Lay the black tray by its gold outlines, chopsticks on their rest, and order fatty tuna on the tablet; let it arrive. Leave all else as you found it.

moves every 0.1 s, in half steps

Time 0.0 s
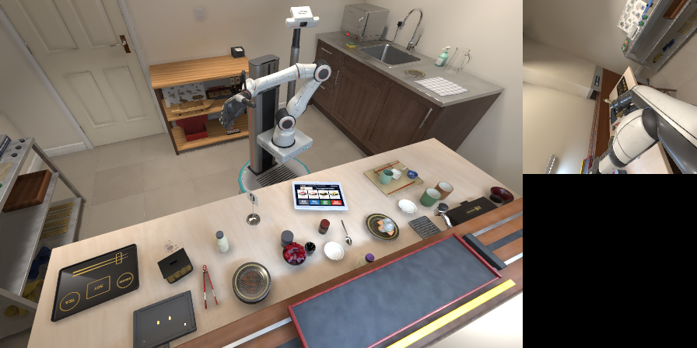C545 R474649505529488405410531469136t521485675i530648677m506649678r482650673l460647646e587634592

hold
E508510
E526534
E546561
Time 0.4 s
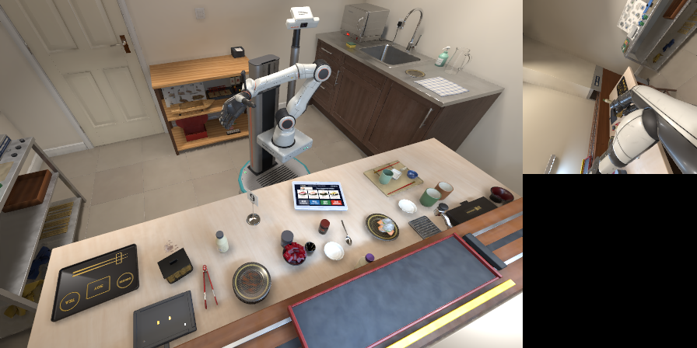C545 R474649505529488405410531469136t521485675i530648677m506649678r482650673l460647646e587634592

E558577
E553570
E534545
hold
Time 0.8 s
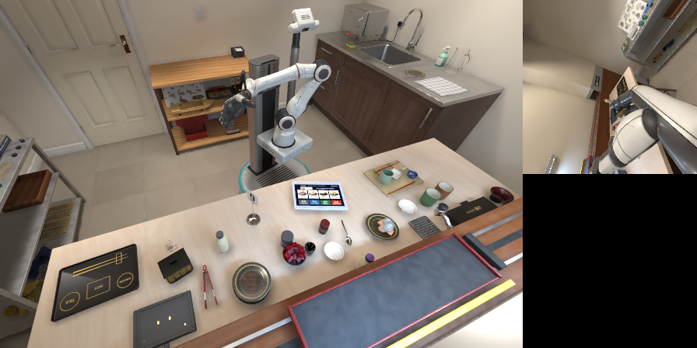C545 R474649505529488405410531469136t521485675i530648677m506649678r482650673l460647646e587634592

hold
hold
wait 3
R500498500
R500490500e500492500
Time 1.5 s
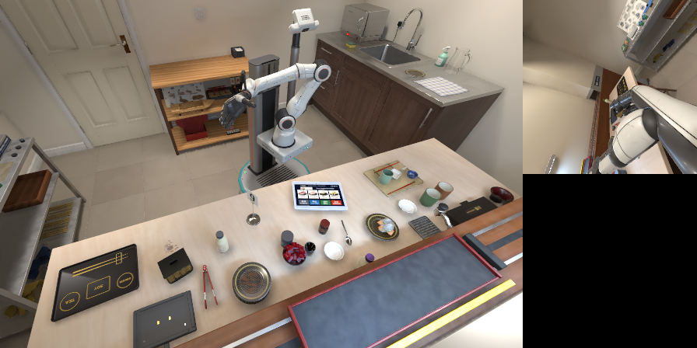C545 R474649505529488405410531469136t521485675i530648677m506649678r482650673l460647646e587634592

R501478498e500478500
R501466498e500464500
R500456500e500458500
R500448500e502458501
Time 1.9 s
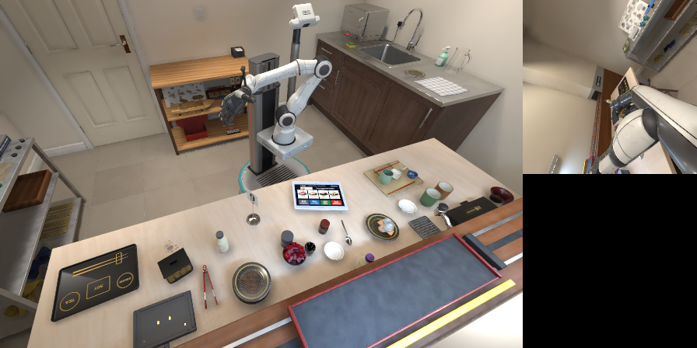C545 R474642505529488405410531469136t521485675i530648677m506649678r482650673l460647646e587627592

R501446498e502458501
R501454498e500458500
R500460500e500458500
R500460500e500458500
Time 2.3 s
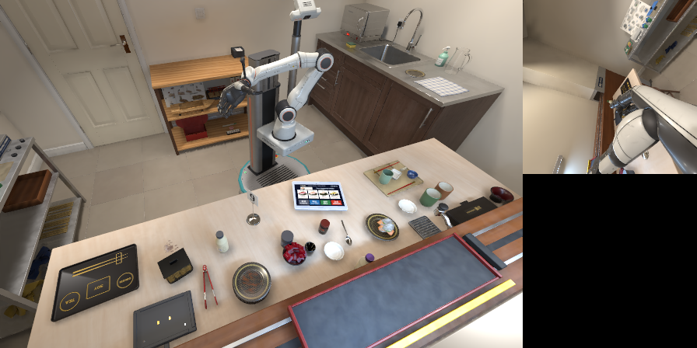C545 R474632505529488405410531469136t521485675i530648677m506649678r482650673l460647646e587618592

R501460498e500458500
R501460498e500458500
R500458500e500458500
R500458500e500458500
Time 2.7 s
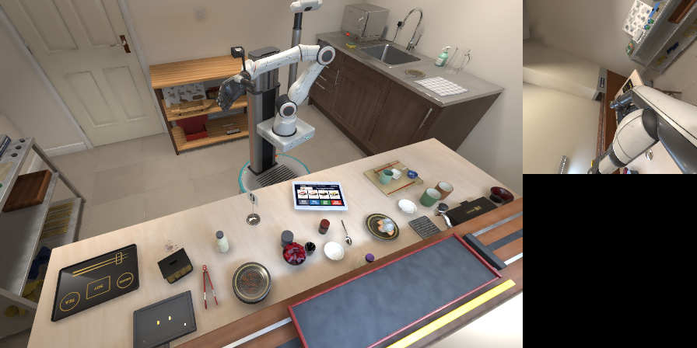C545 R474622505529488405410531469136t521485675i530648677m506649678r482650673l460647646e587609592

R501458498e500458500
R501460498e500458500
R500462500e498458499
R500472500e496458498
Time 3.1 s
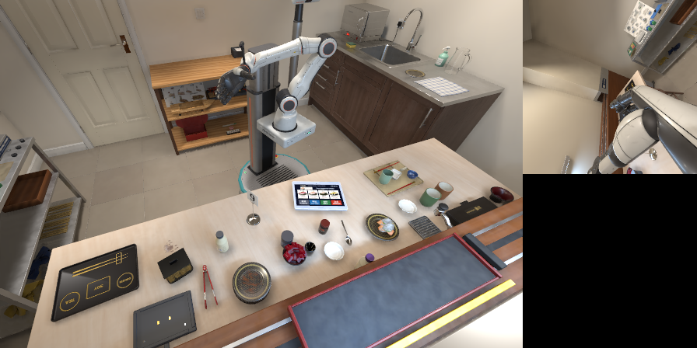C545 R474613505529488405410531469136t521485675i530648677m506649678r482650673l460647646e587600592

R501484498e497470501
R501494498
hold
hold
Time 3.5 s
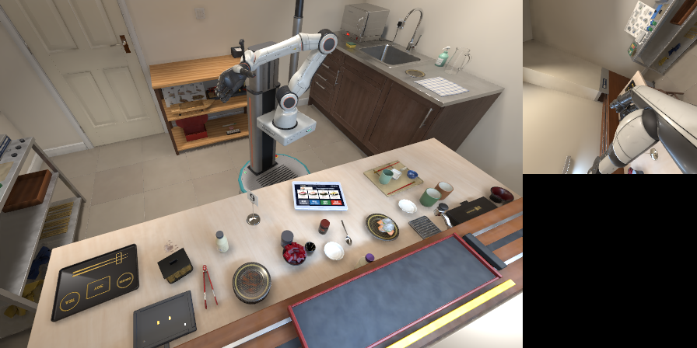C545 R474612505529488405410531469136t521485675i530648677m506649678r482650673l460647646e587596592

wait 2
Rm500499500
Ri498500500m500483501r500491501l500499501
Ri495500500m500439481r500454496l502475509
Ri493500499m502421447r502415462l507432500
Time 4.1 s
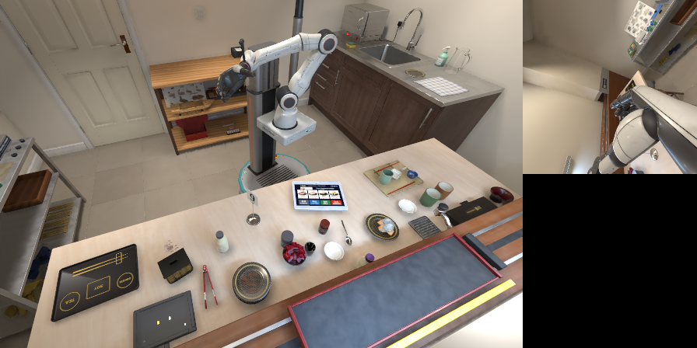C545 R474611505529488405410531469136t521485675i528648677m506635678r482641674l460645647e587596592

Ri494500499m503443438r503428433l510414462
Rm502479458r503464436l506445435
Rr501493469l501484448
Rm501499491r501499492l500501480
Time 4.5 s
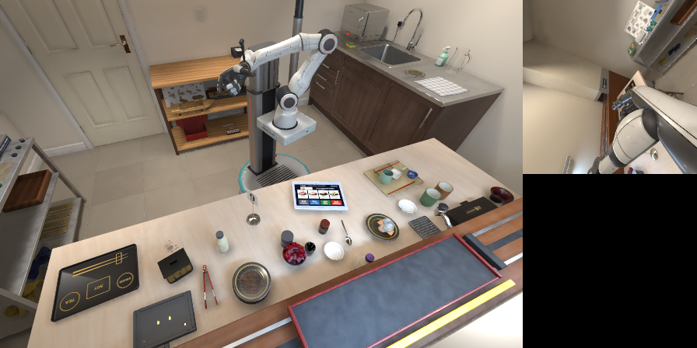C545 R474611505529488405410531469099t521484675i522648676m508562613r486557603l469554599e587596592

Rr500501493l501500493
Rl501500495
Rr500500497l501500497
Rr500500499l500500499
hold
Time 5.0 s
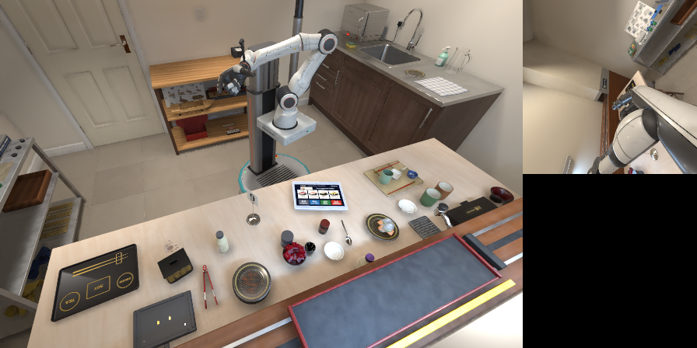C545 R474611505529488405410531469099t521484675i521648676m509562606r486557595l470555585e587596592

hold
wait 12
R512506486505494496500t500502501i500491502
R525512470507486492500t500507501i500485502
R537518457510478490500t500512501i500483501
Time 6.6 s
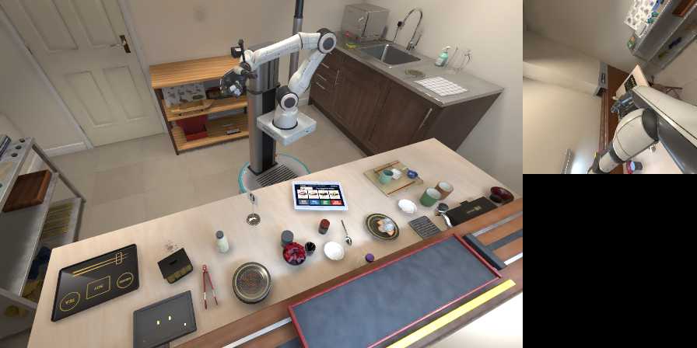C545 R478613501535489407414535464089t521488676i521635678m509562606r486557594l469555585e586596594

R544524449515474485500t500513501i500487500
R551526444519472485500i500488500
R557528442521470486500i500487500
R562532445524470486500t500503498i500494500
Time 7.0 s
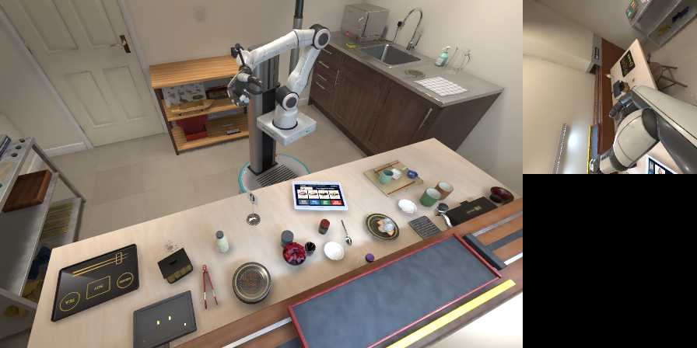C545 R490619489553497415428550453068t522500677i522618678m509562606r486557594l469555585e577592599

R563534448524472486500t500509499i500495500
R563534450525472488500t500511500
R567534452525472491500t500513500
R570536456527472492500t500505500i500495500m500500499r500500499l501500499
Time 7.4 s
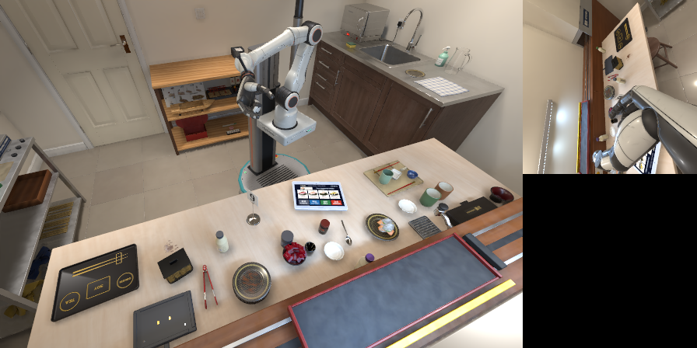C545 R506627479569505428443565450052t522514677i522615678m509562606r486557594l469555585e567589602

R570538459531472494500t500514500i501484499m500500496r500501496l501501497
R571540461531474497500t500503500i500501500m500501500r500501500l501500500
R575542463531474497500m500500501r500500501l500500501
R577544467532474499500
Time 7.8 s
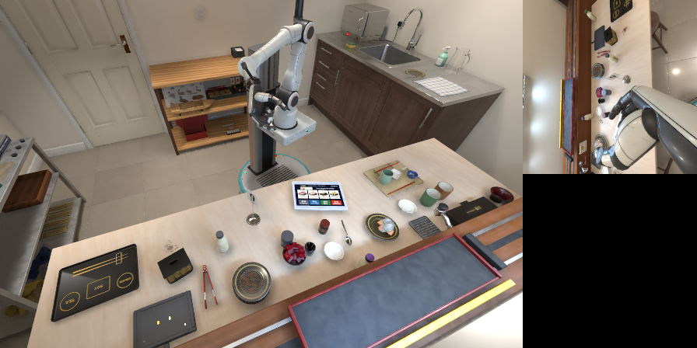C545 R520635473581516443453576455047t522519677i522612678m509562605r486557593l470555584e556586600

R577544471532476504500
R576544473531478506500
R580544475532478508500
R579546477531478510500
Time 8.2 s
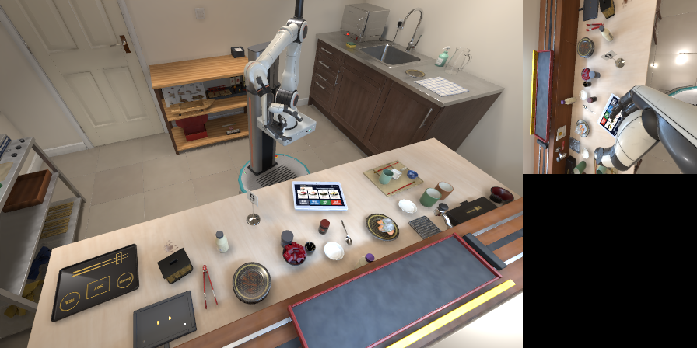C545 R539647467588532465457585468049t522518677i522615678m509562605r486557594l470555585e547584595

R579546479529478514500
R579546479527480517500
R581544480527482522500
R585544482525482525500
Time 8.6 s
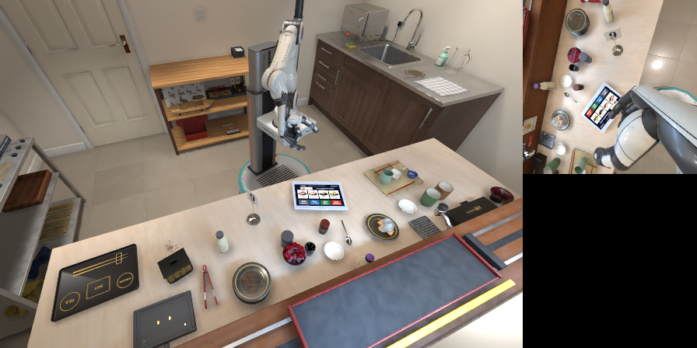C545 R554657464587547484451584479049t522518677i522615678m509562605r486557594l470555585e541583585

R586542483521482528500
R589542482516482529500
R592540482513484530500
R596538482510486533500
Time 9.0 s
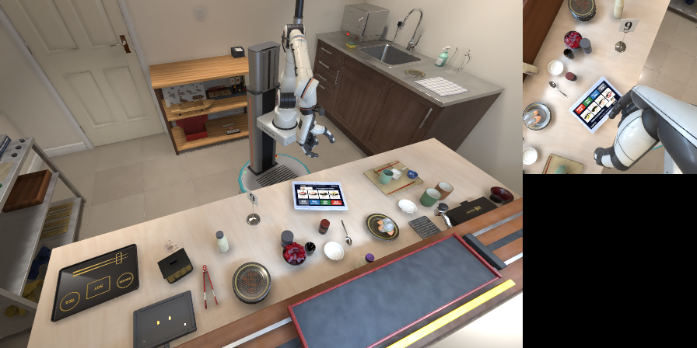C545 R575668461573568504433572483049t522518677i522615678m509562605r486557594l470555585e541584572

R601534482504486534500
R607530483497486535500
R610526487492486532500
R612526490488486530500
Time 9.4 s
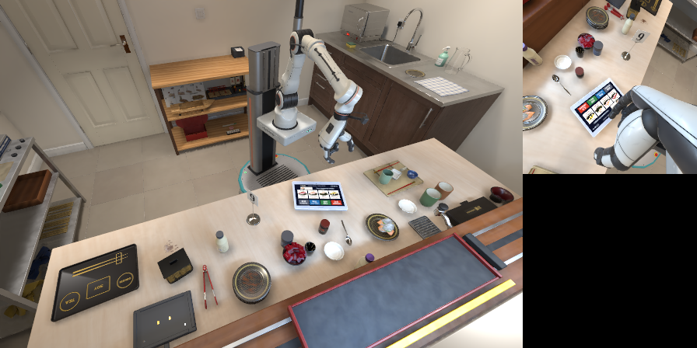C545 R598676457552585509419552473049t522518677i522615678m509562605r486557594l470555585e550587560

R610528494485488528500
R610534498480488524500
R606536501479490518500
R604538506478490515500
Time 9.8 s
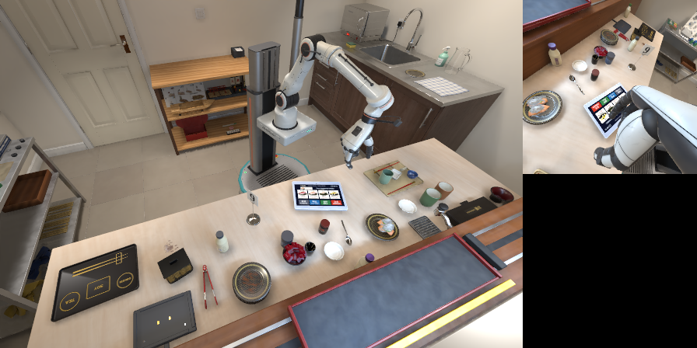C545 R621684456534594500414532461049t522518677i522615678m509562605r486557594l470555585e563592554

R605540512477490513500
R602542517476490510500
R603540520476488507500
R601538523477488505500
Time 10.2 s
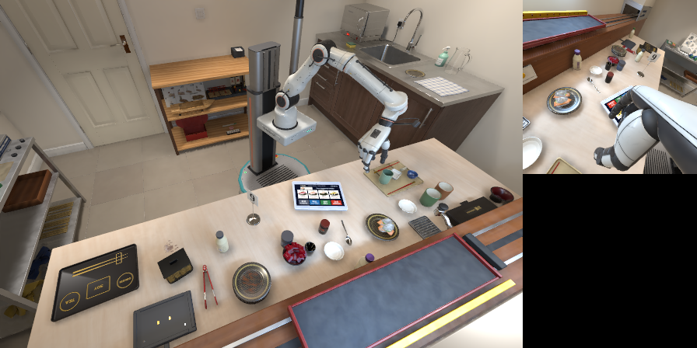C545 R644693459526595486415516449049t522518677i522615678m509562605r486557594l470555585e576597553

R599540527475488505500
R598542533471488503500
R595542535472488501500
R582544533476490498500
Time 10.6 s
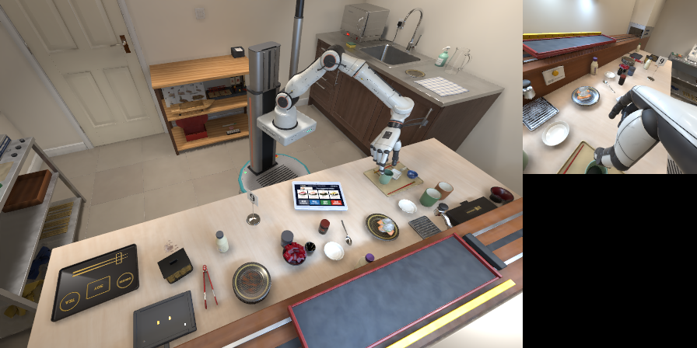C545 R663701464525593472419504441049t522518677i522615678m509562605r486557594l470555585e589604555

R569550528481490497500
R550554520
R530552512497498496500
R513544505
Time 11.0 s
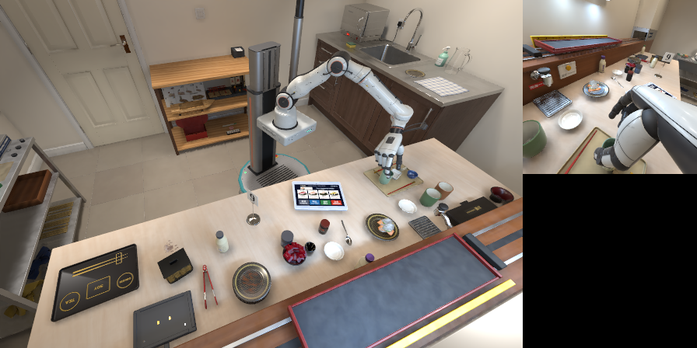C545 R676713469527590465422499438049t522518677i522615678m509562605r486557594l470555585e599611556

R501532503
R495516502
R496504500
hold
hold
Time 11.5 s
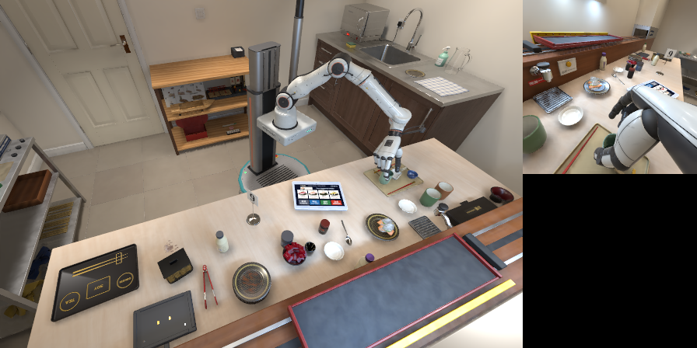C545 R676717469528589465422500438049t522518677i522615678m509562605r486557594l470555585e600612555

hold
hold
R496496500
R495496502
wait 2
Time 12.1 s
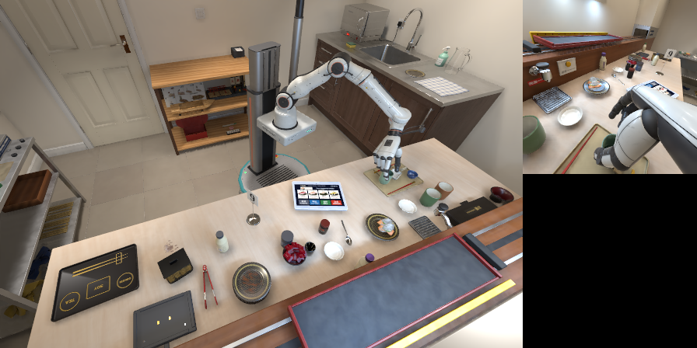C545 R676717469528589465422500438049t522518677i522615678m509562605r486557594l470555585e600612556

hold
R496498511
R496500525
R495510534
R496524532
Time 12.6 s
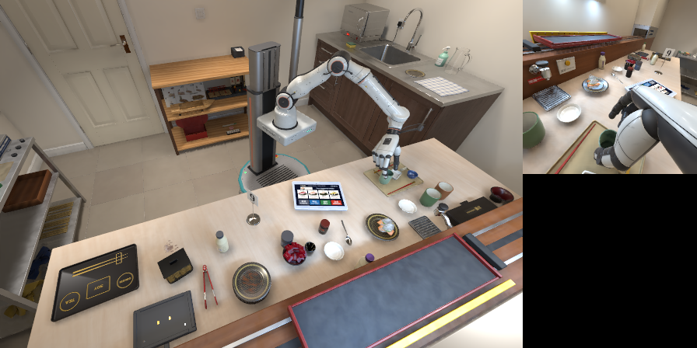C545 R675717473528589465422500438049t522518677i522615678m509562605r486557594l470555585e599611558

R497532521
R498532508
R496526500
R496516500
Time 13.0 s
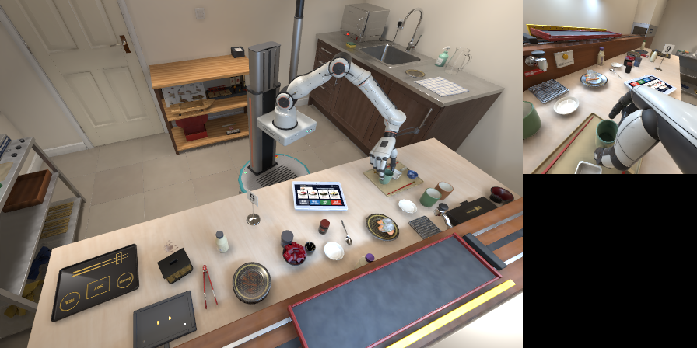C545 R675725476528589465422500438049t522518677i522615678m509562605r486557594l470555585e602613558

R497508501
hold
hold
hold
Rt500506500i500495500
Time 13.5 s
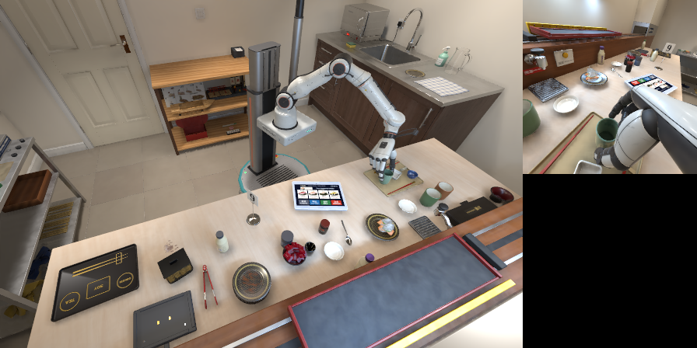C545 R675726476528589465422500438049t522518677i522614678m509562605r486557594l470555585e602614557

hold
Rt500506500i500495500
Rt500504500i500495500
Rt500504500i500495500
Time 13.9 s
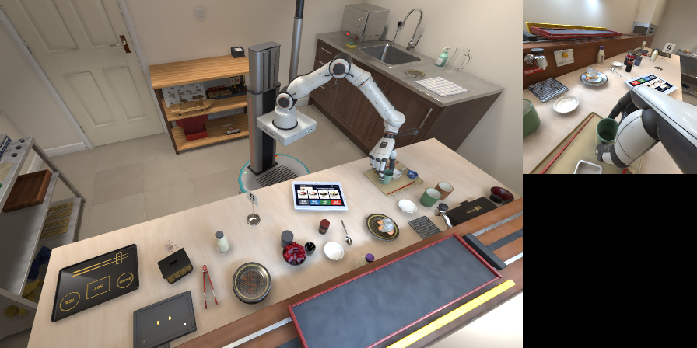C545 R675726476528589465422500438038t522525677i522607678m509562605r486557594l470555585e602614557

Rt500504500i500495500
Rt500499500i500495500
Ri500495500
Ri500495500
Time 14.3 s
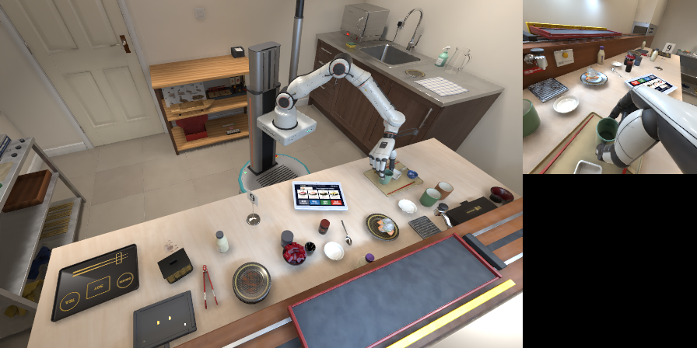C545 R675726476528589465422500438035t522525677i522601678m509562605r486557594l470555585e602614557

Rt500504500i500498500
Rt500510499i500494499m500500497r500500498l501500498
Rt500515498i501489498m500499495r500500496l501501496
Rt501515498i502486497r500500496
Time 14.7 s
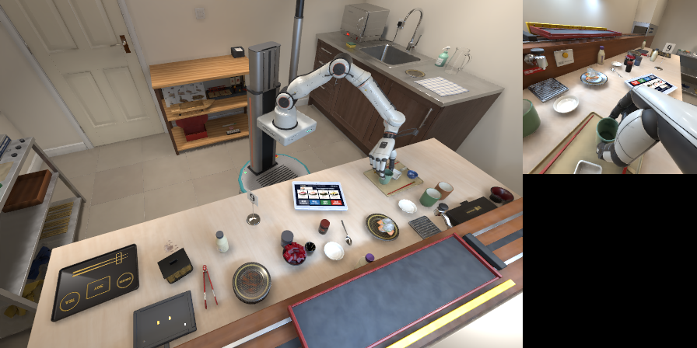C545 R675726476528589465422500438031t522528677i522600678m509561602r486557591l470556582e602614557

Rt501516497i502484496m500500495r500500496l501501496
Rm500500495r500500496l501501497
Rm500500496r500501496l501501497
Ri501485497m500500496r500501496l500501497
